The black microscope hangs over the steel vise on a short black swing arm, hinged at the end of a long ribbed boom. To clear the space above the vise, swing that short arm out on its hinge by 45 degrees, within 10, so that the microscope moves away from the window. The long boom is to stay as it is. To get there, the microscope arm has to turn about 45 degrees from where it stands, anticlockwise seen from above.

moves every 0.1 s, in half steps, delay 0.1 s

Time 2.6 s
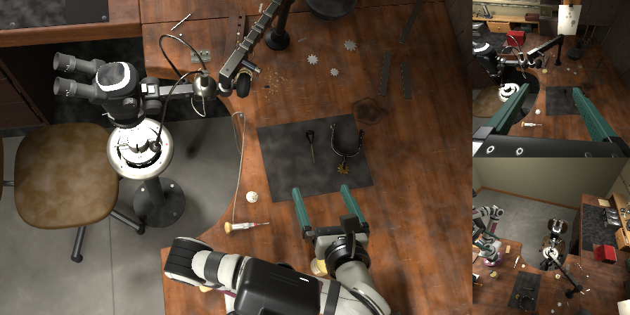C570 R552713309491553584600503509080

hold
R512516495502496500500
R529540485506488502500
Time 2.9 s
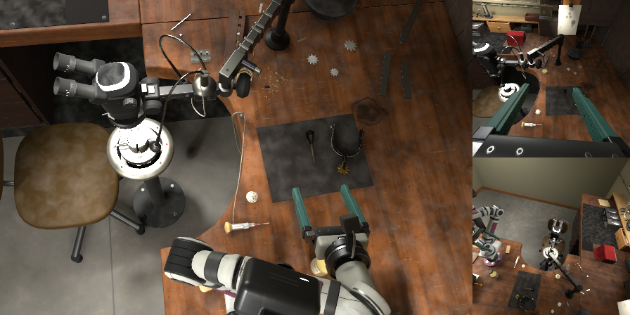C570 R552713309491553584600503509080

R539562478510482502500
R543578472512478503500
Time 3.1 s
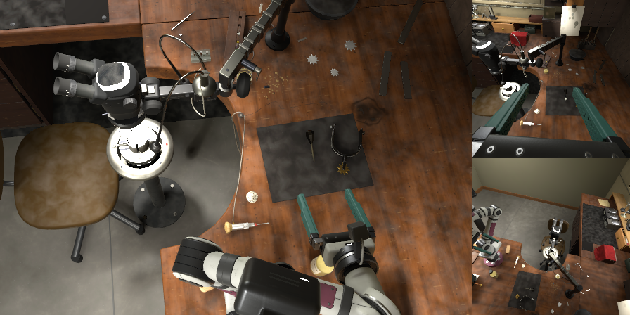C570 R555716308487551585599504513080

R541586470514476503500
R537590470514474503500
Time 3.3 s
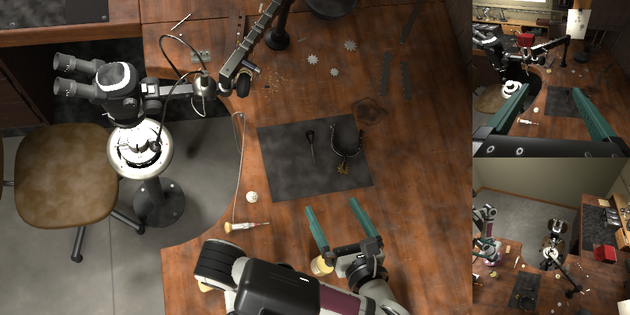C570 R560727304477545586597504524080

R529594479512472499500
R520596493508470494500
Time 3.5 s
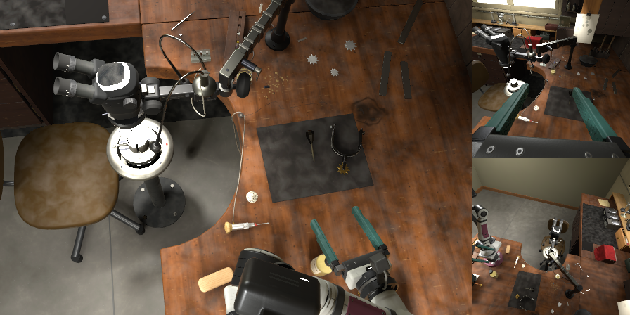C570 R564737301468539586594503534080

R510588510499468488500
R497578532491468484500
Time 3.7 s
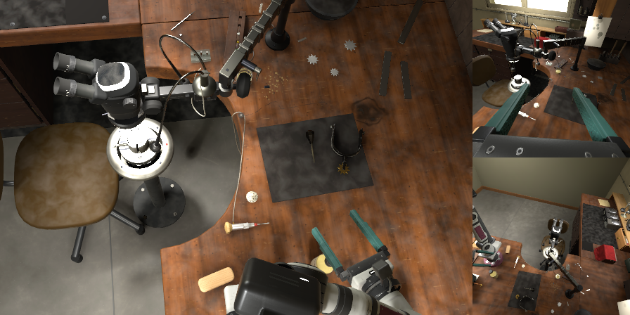C570 R566747302458537583589500545080

R486562549487470479500
R475548559485474477500
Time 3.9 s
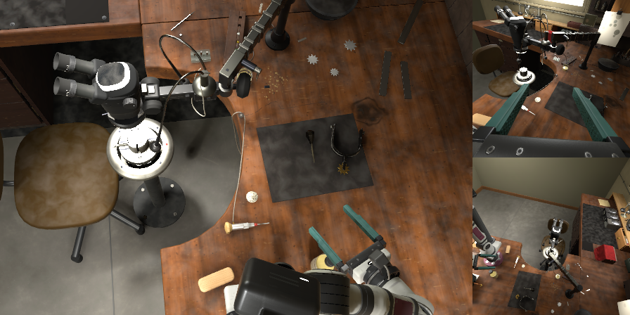C570 R565754306450542576583496556080

R469538567485476475500
R463534574485478473500
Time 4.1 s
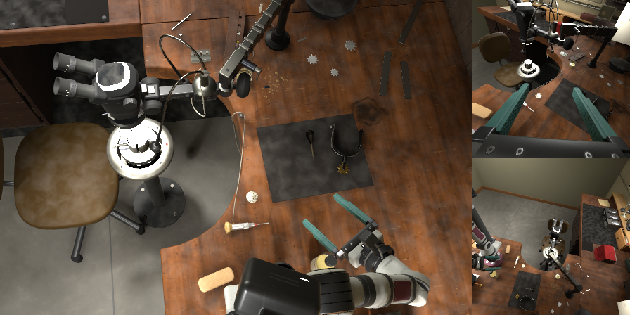C570 R561759313446550568576493565080

R456528576487480471500
R452524578489482469500
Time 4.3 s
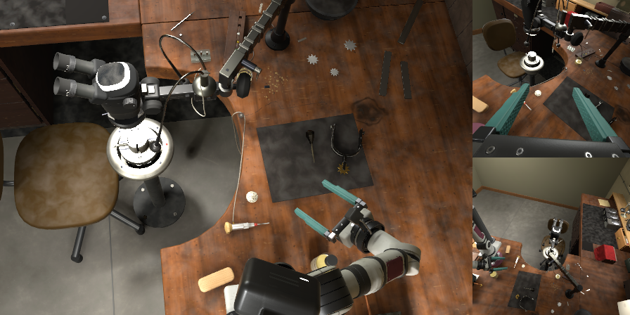C570 R557763321446559560569490572080

R450522578493484468500
R448520576495484468500
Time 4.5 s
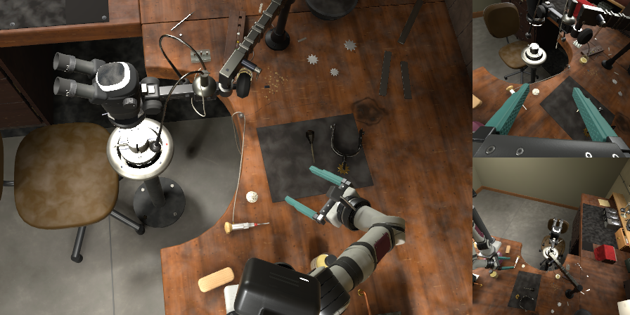C570 R552766329449567553562486577080

R445514572500486466500
R441508567504488464500
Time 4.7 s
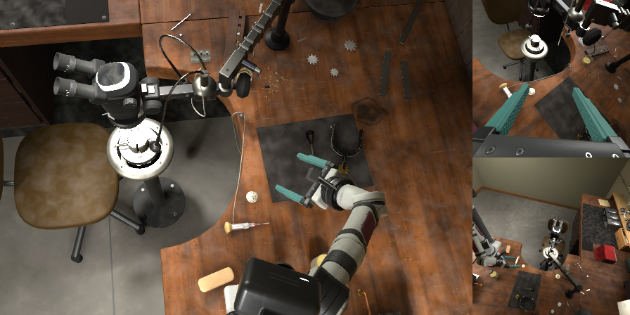C570 R546769337454575548554481582080

R435504559508488464500
R432500551514490467500
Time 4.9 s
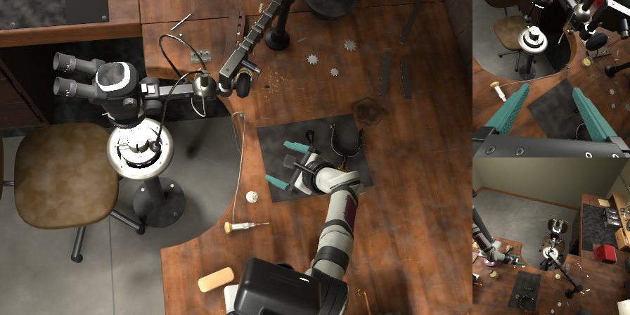C570 R539770344462580547547473584080

R430496545519490469500
R430494539523490471500
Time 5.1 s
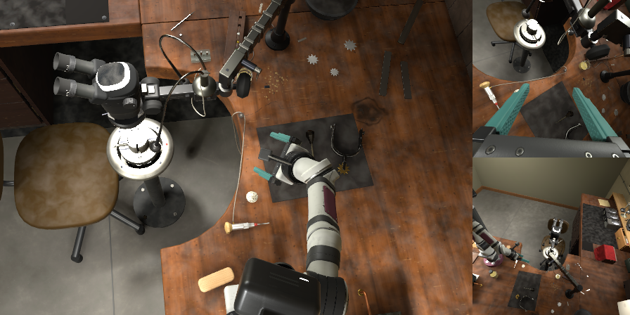C570 R534770348469582548542466585080

R430492533527488475500
R433492529529488481500
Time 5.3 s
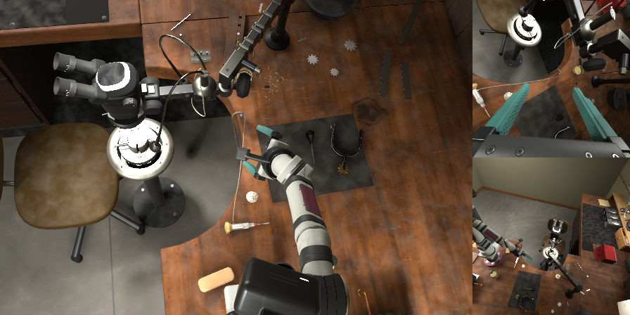C570 R525770353478581555532453582080

R437492527529486487500
R443494523528486491500
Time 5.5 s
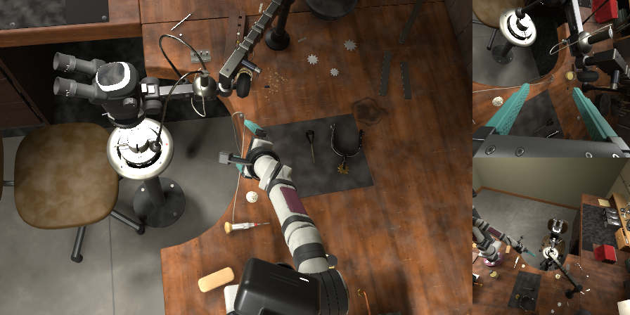C570 R520770355481578560526445579080

R447494520526484493500
R443492521526480495500
